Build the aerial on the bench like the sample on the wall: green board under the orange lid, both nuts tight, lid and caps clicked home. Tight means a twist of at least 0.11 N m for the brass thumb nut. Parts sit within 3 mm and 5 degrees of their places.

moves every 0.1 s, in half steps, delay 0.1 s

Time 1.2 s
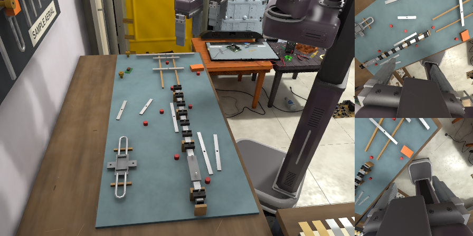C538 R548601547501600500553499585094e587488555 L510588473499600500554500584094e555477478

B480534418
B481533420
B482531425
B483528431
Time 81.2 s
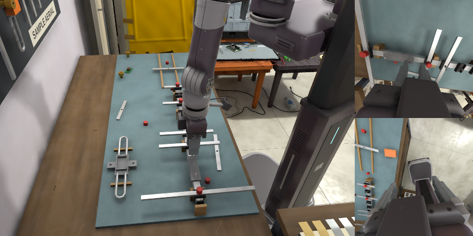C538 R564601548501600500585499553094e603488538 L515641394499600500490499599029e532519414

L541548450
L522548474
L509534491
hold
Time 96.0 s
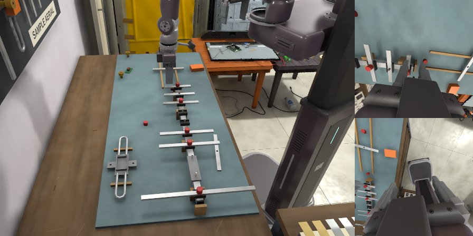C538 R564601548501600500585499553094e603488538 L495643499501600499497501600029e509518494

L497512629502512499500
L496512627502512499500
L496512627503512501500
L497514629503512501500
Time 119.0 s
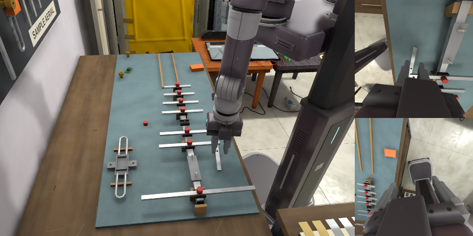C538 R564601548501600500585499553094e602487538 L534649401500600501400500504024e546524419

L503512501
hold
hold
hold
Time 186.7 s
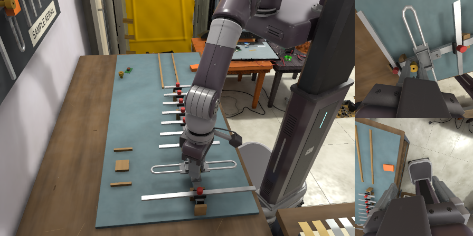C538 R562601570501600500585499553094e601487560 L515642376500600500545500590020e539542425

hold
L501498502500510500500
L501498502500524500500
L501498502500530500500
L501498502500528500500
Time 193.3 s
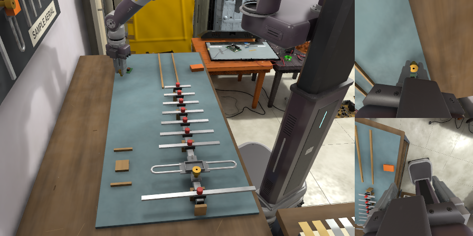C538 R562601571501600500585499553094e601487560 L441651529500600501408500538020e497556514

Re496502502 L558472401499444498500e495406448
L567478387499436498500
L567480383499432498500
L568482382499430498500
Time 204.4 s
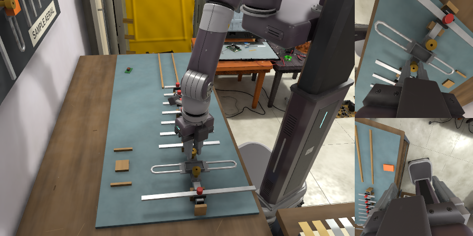C538 R562601571501600500585499553094e601487560 L513642393500600500407500463020e536531430

L503498501501626502500
L501498502501624502500
L501498502502624499500
L501498502502626499500
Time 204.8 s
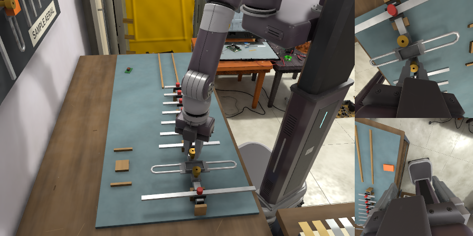C538 R562601570501600500585499553094e601487560 L513642393500600500414500551020e536531430

L501498502501624502500
L501498502501624502500
L501498502501624502500
L501498502501626502500
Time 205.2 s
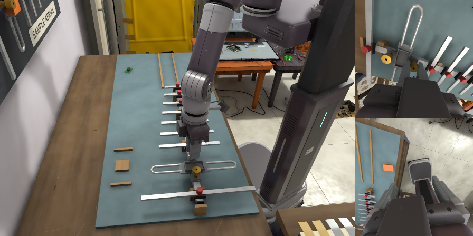C538 R562601570501600500585499553094e601487560 L513642393500600499485501599020e536531430

L501498502501626502500
L501498502502626499500
L501498502502626499500
L501498502501624502500
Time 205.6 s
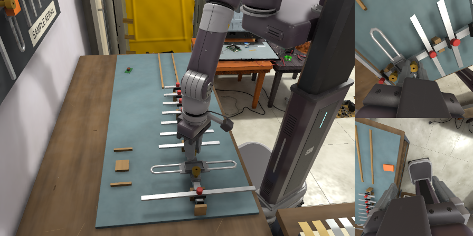C538 R562601570501600500585499553094e601487560 L513642393501600499568500573020e536531431

L502498504501624502500
L502498504503626501500
L502498504502608499510
L501498502500526500509
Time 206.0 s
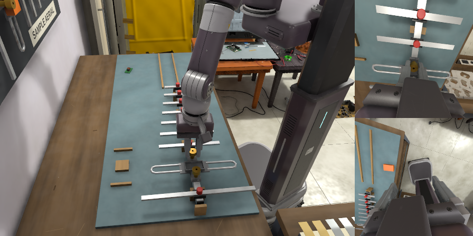C538 R562601570501600500585499553094e601487560 L513642393500600500600500493021e536531431

L501498502500434500500
L503496501500386500500
L503498501500374500500
L501498502500374500500
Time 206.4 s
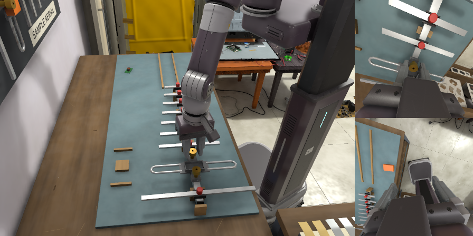C538 R562601570501600500585499553094e601487560 L513642393500600500593500536029e536531430

L501498502500374500500
L501498502499374498500
L501498502499376498500
L501498502499376498500
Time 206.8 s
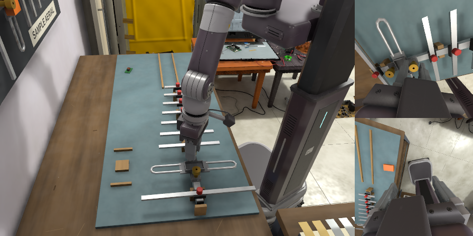C538 R562601570501600500585499553094e601487560 L513642393500600500529500596029e536531430

L501498502500376500500
L501498502500374500500
Re500500500 L501498502500374500500e496498493
L501498502499376498500
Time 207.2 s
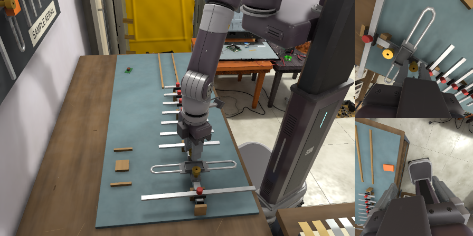C538 R562601570501600500585499553094e601487560 L513642393500600500444500583029e536531430

L501498502499374498500
L501498502500376500500
L503496501500376500500
L503496501500374500500
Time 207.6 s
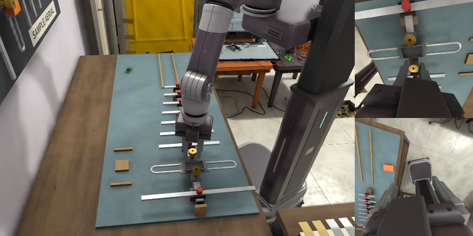C538 R562601570501600500585499553094e601487560 L513642393500600501400500508029e535531430

L501498502499376498500
L501500502499376498500
L501498502497376499500
L501498502497374499500
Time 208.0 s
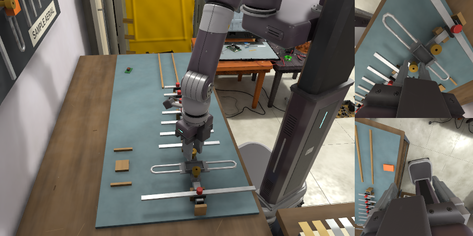C538 R562601570501600500585499553094e601487560 L513642393500600501431501427029e535531430

L501498502498374501500
L501498502500376500500
L501496502500378500500
L501498502499378498500
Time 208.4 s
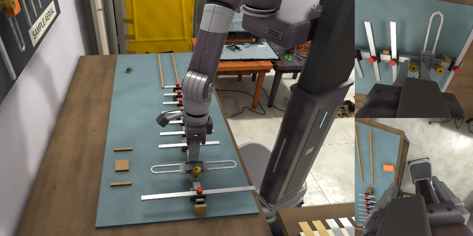C538 R562601570501600500585499553094e601487560 L513642393500600501515501401029e536530430

L501498502499384498500
L501498502499426498500
L501498502498470501500
L501498502
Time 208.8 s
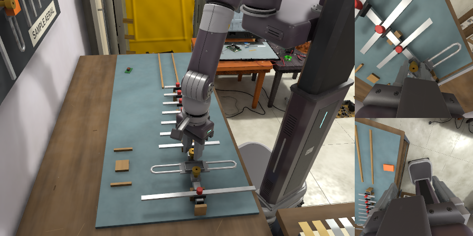C538 R562601570501600500585499553094e601487560 L513642393500600500573500431029e536530430

hold
L501496502500510500471
L501498502500552500500
L501498502500596500500
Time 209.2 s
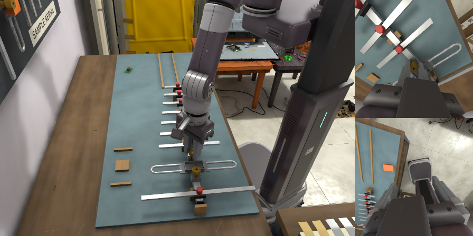C538 R562601570501600500585499553094e601487560 L513642393500600500569500427020e536530430

L501498502501618502500
L501498502501626502500
L501498502501626502500
L501498502503624501500
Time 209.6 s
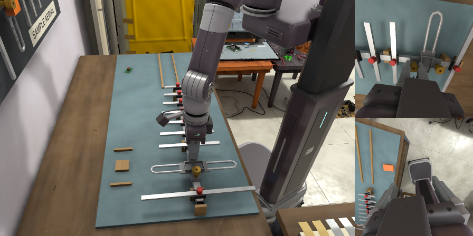C538 R562601570501600500585499553094e601487560 L513642393500600500491500400020e536530430

L501498502503624501500
L501498502501624502500
L501498502501624502500
L501498502502624499500
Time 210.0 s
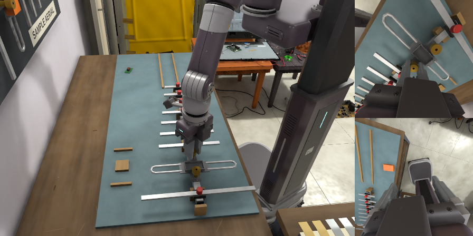C538 R562601570501600500585499553094e601487560 L513642393500600500417500444020e536530430

L501498502502626499500
L503498501503624501500
L504498503501624502500
L503498501501624502500
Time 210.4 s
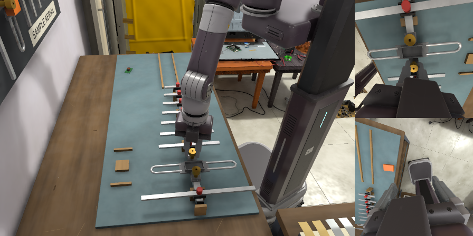C538 R562601571501600500585499553094e601487560 L513642393500600500405500530020e536531430

L501498502500624500500
L501498502500624500500
L501498502500624500500
L501498502501624502500
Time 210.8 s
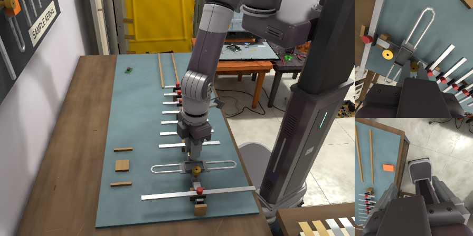C538 R562601570501600500585499553094e601487560 L513642393500600500464500593020e536531430

L501498502501626502500
L501498502501624502500
L501498502502624499500
L501498502502624499500
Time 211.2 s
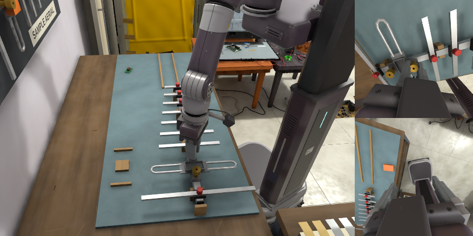C538 R562601570501600500585499553094e601487560 L513642393500600499550501587020e536530430

L503498501501626502500
L503498501501624502500
L503498501503626501500
L501498502502610499510
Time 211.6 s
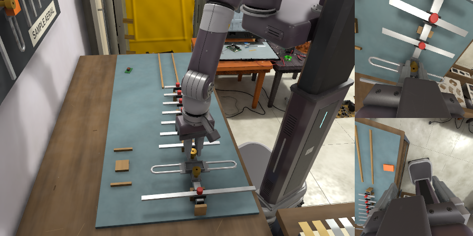C538 R562601571501600500585499553094e601487560 L513642393500600499599500515020e536530430

L501498502500526500509
L501498502500434500500
L501498502500384500500
L501498502500376500500
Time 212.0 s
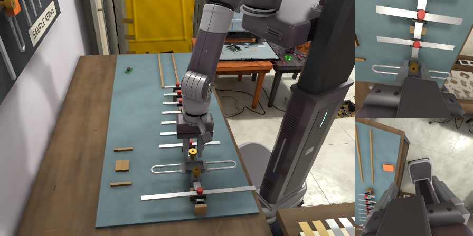C538 R562601570501600500585499553094e601487560 L513642393500600500599500514029e536531430

L501498502499374498500
L503496501499376498500
L501498502499376498500
L501498502497376499500
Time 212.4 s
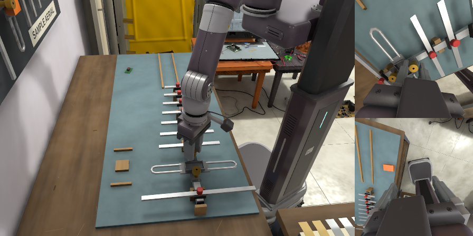C538 R562601570501600500585499553094e601487560 L513642393500600500550500586029e536531430

L501498502497376499500
L501496502500374500500
L501498502500376500500
L503498501500374500500
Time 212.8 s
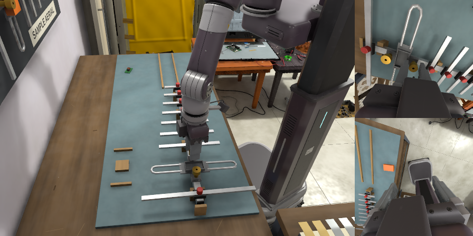C538 R562601570501600500585499553094e601487560 L513642393500600500463500593029e536531430

L501498502500376500500
L501498502500374500500
L501498502499376498500
L501498502499376498500
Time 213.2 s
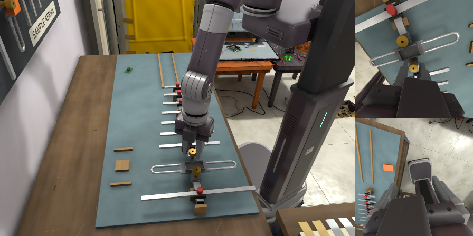C538 R562601570501600500585499553094e601487560 L513642393500600500405500530029e536531430

L501498502500376500500
L501498502500376500500
L503498501499376498500
L501498502497376499500
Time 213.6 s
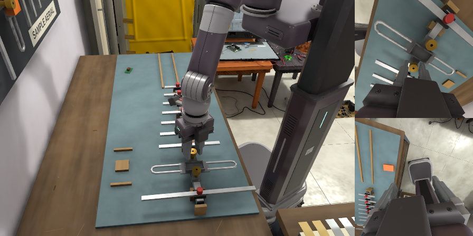C538 R562601570501600500585499553094e601487560 L513642393500600501417501444029e536531430

L501498502497376499500
L502498504500376500500
L501498502500374500500
L501498502499376498500
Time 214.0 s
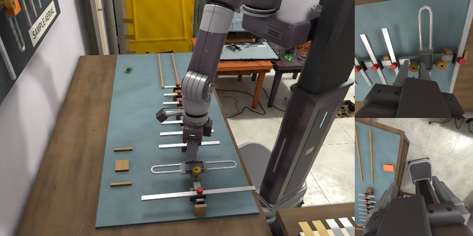C538 R562601570501600500585499553094e601487560 L513642393500600501492501400029e536531430

L501498502497376499500
L501498502497384499500
L501496502500426500500
L501498502500470500500
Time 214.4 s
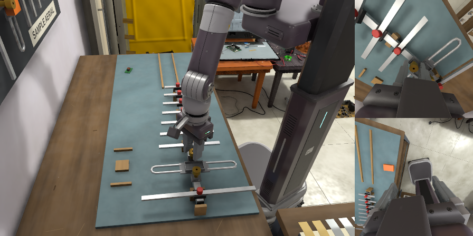C538 R562601570501600500585499553094e601487560 L513642393500600500569500428029e536531430

hold
hold
L501498502500552500471
L501498502501600502500
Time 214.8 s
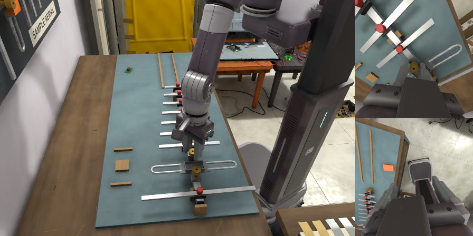C538 R562601570501600500585499553094e601487560 L513642393500600500571500430029e536531430

L503498501501624502500
L501498502501624502500
L501498502500626500500
L501498502501626502500
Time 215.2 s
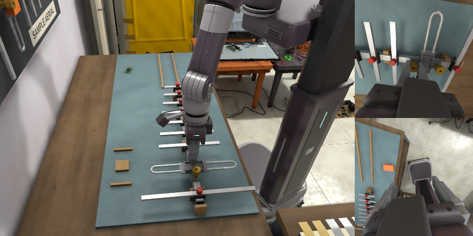C538 R562601570501600500585499553094e601487560 L513642393500600500492500400020e536531430

L501498502503624501500
L503498501503624501500
L503498501503624501500
L503498501501626502500
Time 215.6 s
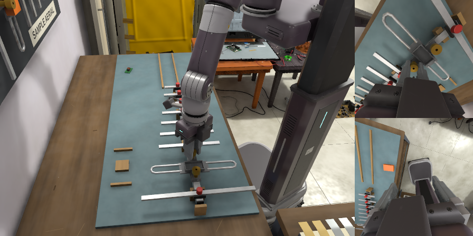C538 R562601571501600500585499553094e601487560 L513642393500600500417500445020e536531430

L501498502500624500500
L501498502502624499500
L501498502502624499500
L503498501501624502500
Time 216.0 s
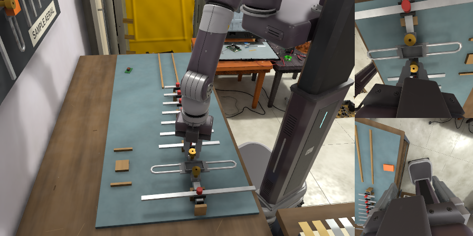C538 R562601570501600500585499553094e601487560 L513642393501600500405500530020e536531430

L503498501501624502500
L503498501500626500500
L501498502500626500500
L501498502500624500500
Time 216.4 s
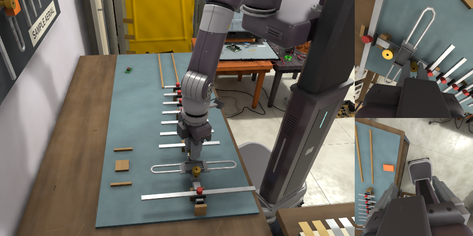C538 R562601571501600500585499553094e601487560 L513642393500600500464500593020e536531430

L501498502502624499500
L501498502503624501500
L501498502503624501500
L503498501501624502500
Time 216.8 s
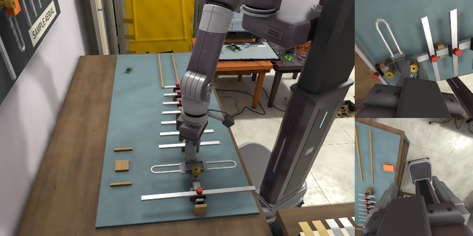C538 R562601570501600500585499553094e601487560 L513643393500600500550500586020e536531430

L503498501501626502500
L501498502501626502500
L501498502502624499500
L501498502500608500510
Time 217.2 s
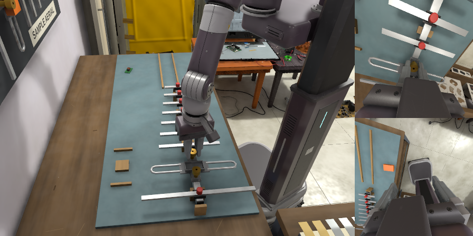C538 R562601570501600500585499553094e601487560 L513643393500600499599500514020e536531430

L501498502501526502509
L503498501501436502500
L503496501500386500500
L501496502499376498500
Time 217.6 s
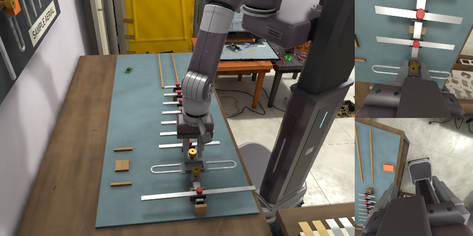C538 R562601570501600500585499553094e601487560 L513643393500600500599500513029e536531430

L501498502499376498500
L501498502500376500500
L501498502500378500500
Re500500500 L501498502499378498500e494498494
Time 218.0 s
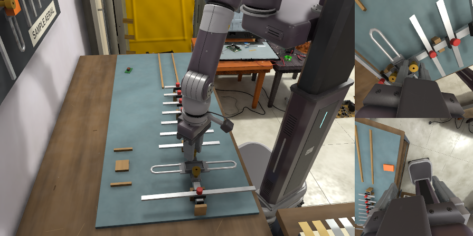C538 R562601570501600500585499553094e601487560 L513642393500600500551500586029e536531430

L502498504499378498500
L502498504500378500500
L501498502500378500500
L503498501499378498500
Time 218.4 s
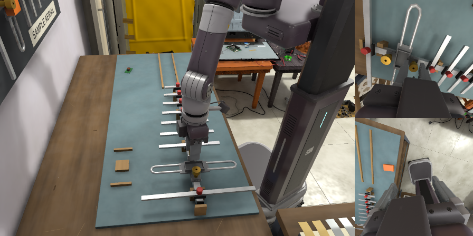C538 R562601570501600500585499553094e601487560 L513642393500600500467500594029e535530430

L501498502499376498500
L501498502500378500500
L501498502500378500500
L501498502500378500500
